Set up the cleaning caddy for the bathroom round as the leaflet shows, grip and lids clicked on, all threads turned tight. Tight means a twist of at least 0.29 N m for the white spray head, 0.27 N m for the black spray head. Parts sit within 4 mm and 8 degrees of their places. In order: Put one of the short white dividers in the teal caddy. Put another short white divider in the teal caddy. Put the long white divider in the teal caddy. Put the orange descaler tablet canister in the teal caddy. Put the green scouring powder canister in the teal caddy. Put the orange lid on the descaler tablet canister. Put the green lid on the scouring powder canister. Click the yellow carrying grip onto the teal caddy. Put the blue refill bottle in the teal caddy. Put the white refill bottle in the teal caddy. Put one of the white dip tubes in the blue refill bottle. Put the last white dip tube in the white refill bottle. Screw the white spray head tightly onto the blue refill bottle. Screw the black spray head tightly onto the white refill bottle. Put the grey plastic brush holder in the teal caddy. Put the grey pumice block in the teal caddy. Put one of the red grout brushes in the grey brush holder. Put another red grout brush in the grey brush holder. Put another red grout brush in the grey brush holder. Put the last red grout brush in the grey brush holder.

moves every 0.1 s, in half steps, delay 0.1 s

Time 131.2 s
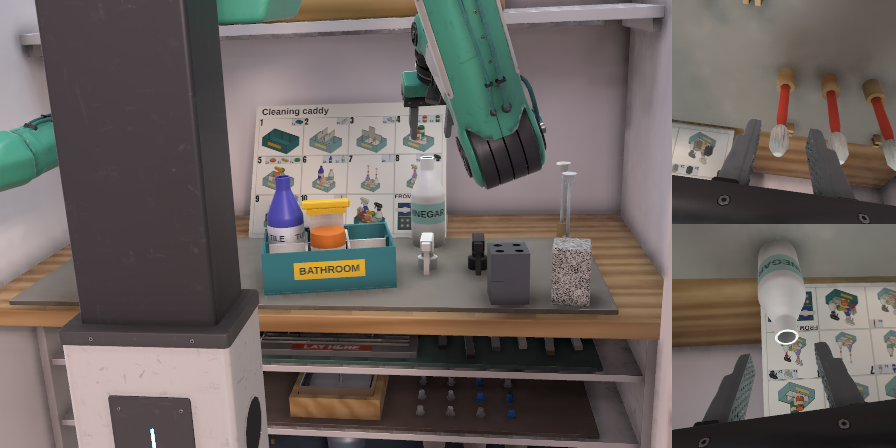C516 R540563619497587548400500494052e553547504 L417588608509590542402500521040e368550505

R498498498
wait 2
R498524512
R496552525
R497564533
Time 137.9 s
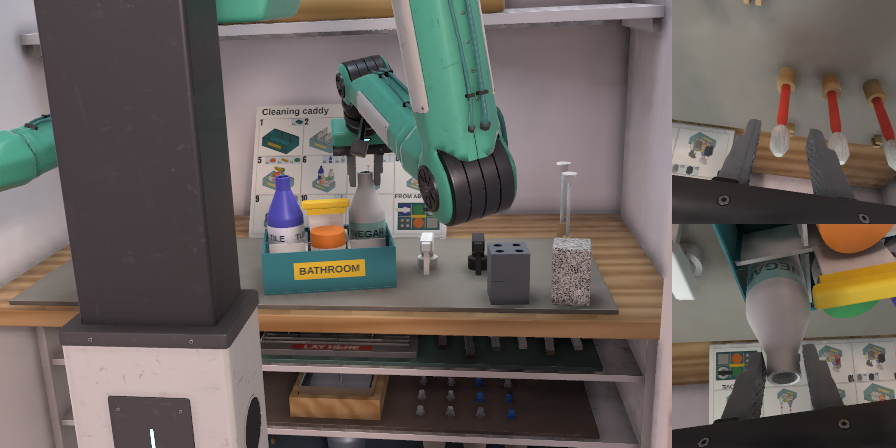C516 R508578595497587549400500494048e539553481 L417588608509590542402500521040e368550505

R508450472502500500500
R540446468504502499500
R577452472506506499500
R606464480506510499500
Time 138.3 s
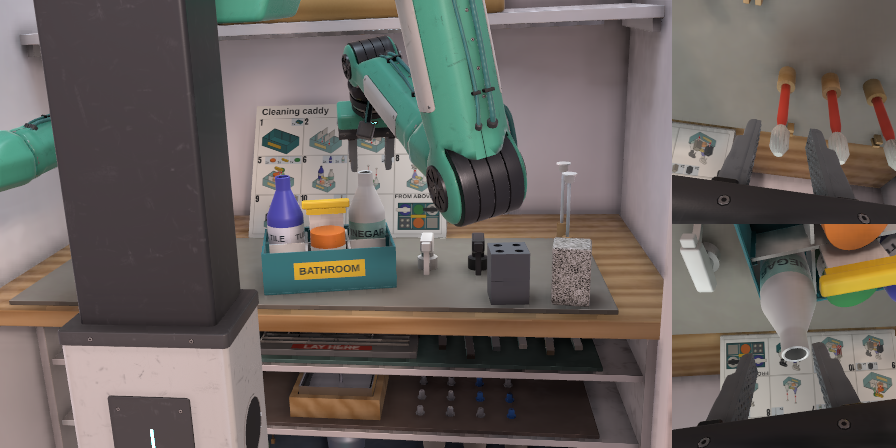C516 R519568590499585552400501497048e544551476 L417588608509590542402500521040e368550505

R617474484508512501500
R621484486508512499500
R622490488510510498500
R622492488510510498500
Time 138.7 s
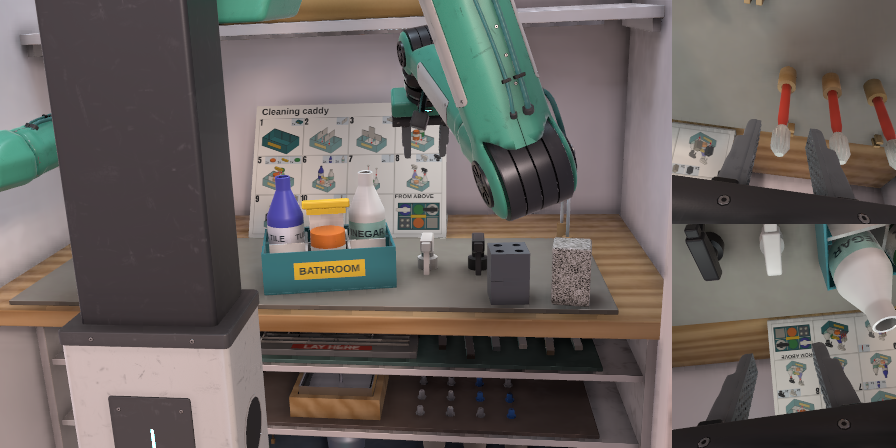C516 R542565588502583556400500504048e556547468 L417588608509590542402500521040e368550505

R623496485510512498500
R623498485510512498500
R621498486510510498500
R621496486510510498500
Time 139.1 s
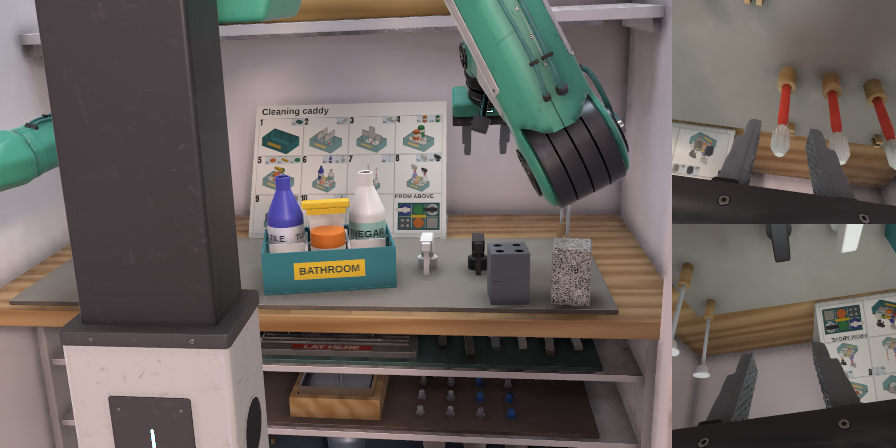C516 R567565585507579561401500512048e566540459 L417588608509590542402500521040e368550505

R619496486508510499500
R607496488508510499500
R593498488508508499500
R573498491506506499500e515488490
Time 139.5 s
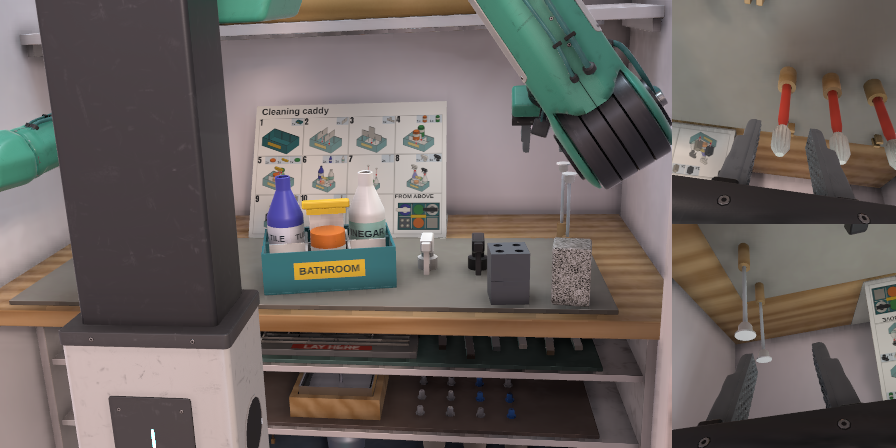C516 R591565583512575565402499519048e574535454 L418588608509590542402500521040e368550505

R553496492504504499500
R528496496
R510498497502502498500
hold
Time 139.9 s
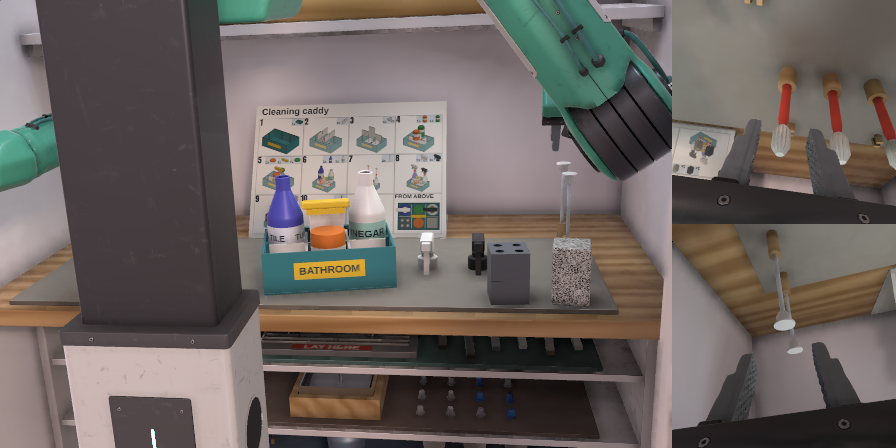C516 R599565582514573566402499521048e575533453 L418588608509590542402500521040e368550505

hold
hold
hold
R496498501
R494498501
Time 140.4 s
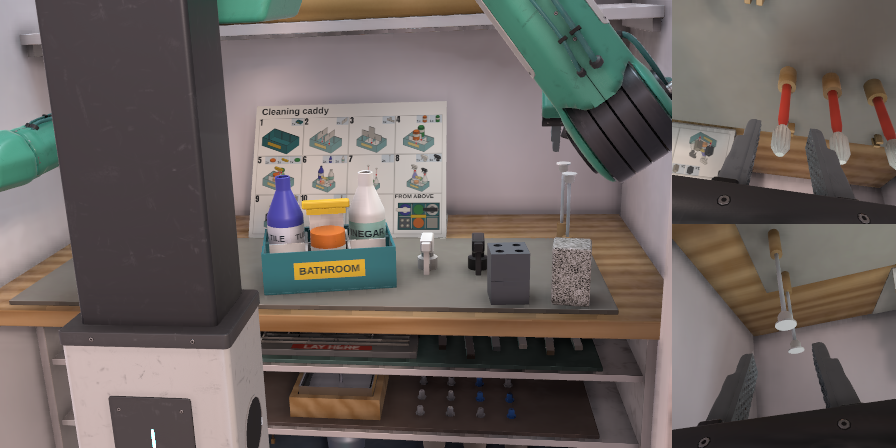C516 R598565582514573567402499521048e575534453 L418588608509590542402500521040e368550505

hold
hold
hold
R503518518
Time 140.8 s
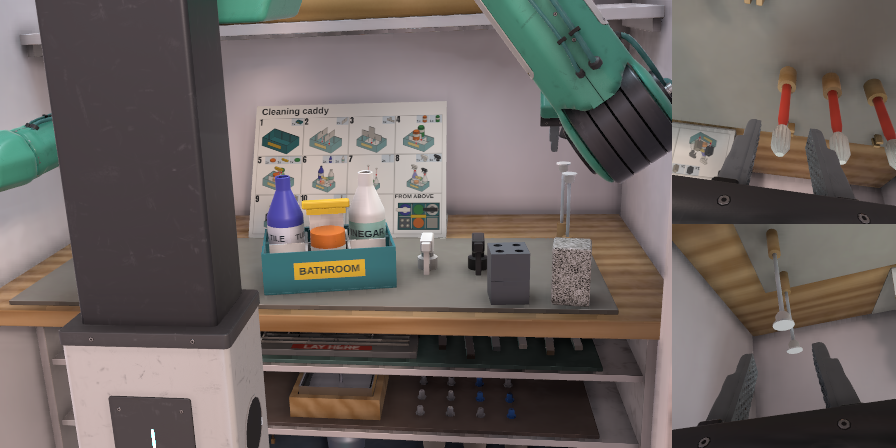C516 R598565582514573566402499521048e575534454 L417588608509590542402500521040e368550505

R508540537
R509552547
R507550545
R505538534
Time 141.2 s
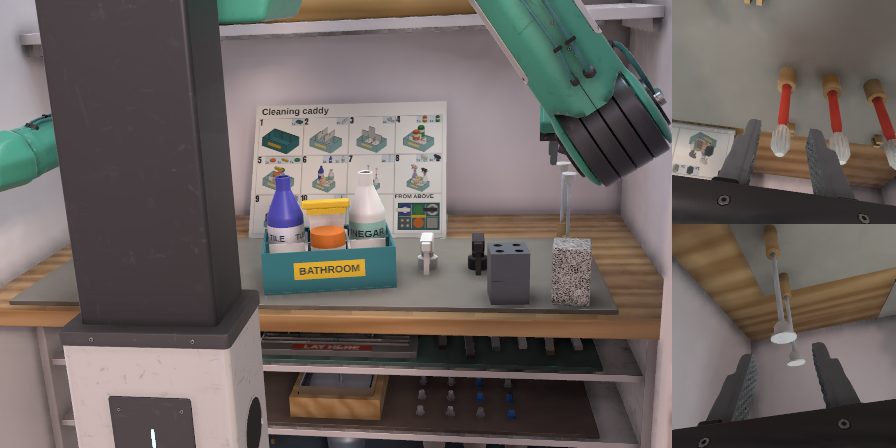C516 R600575591514574566402499521048e574537462 L418588609509590542402500521040e368550505

R504526524
R502512510
R498504502
hold
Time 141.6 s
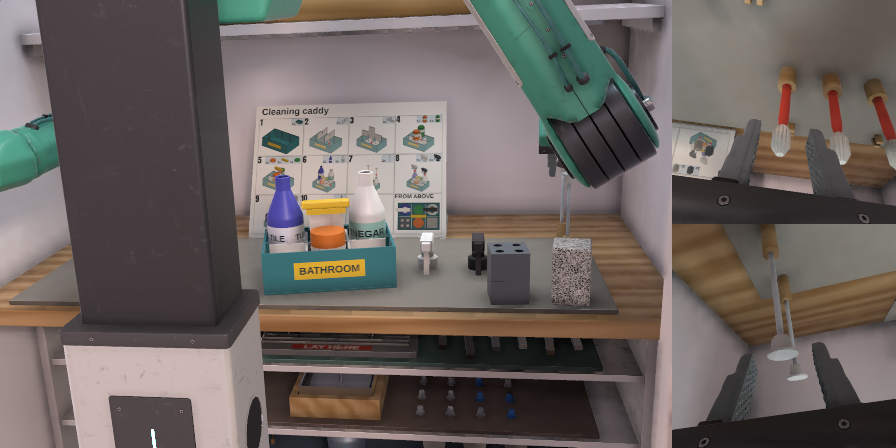C516 R600579595514573566402500521048e573538466 L418588608509590542402500521040e368550505

hold
R498496498500500500497
hold
R500496498500500500497
R500498498500500500497
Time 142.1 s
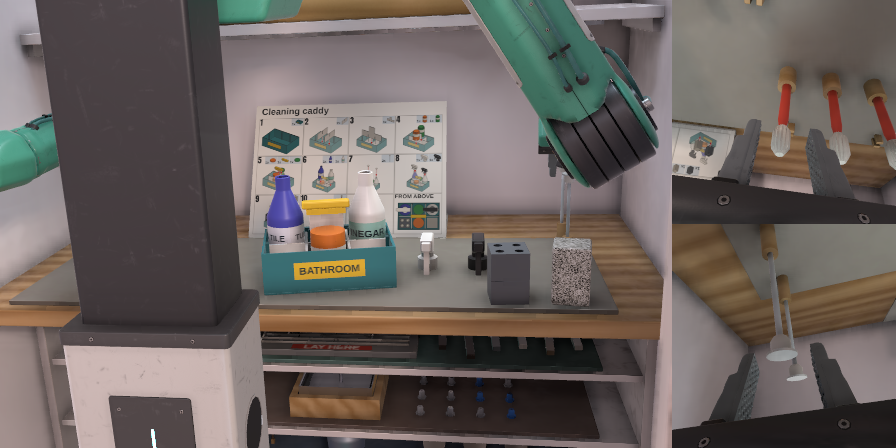C516 R600578595514573566402500521044e573538466 L417588608509590542402500521040e368550505

R498498498500500500497
R498498498500500500497
R498498498500500500497
R498498498500500500497
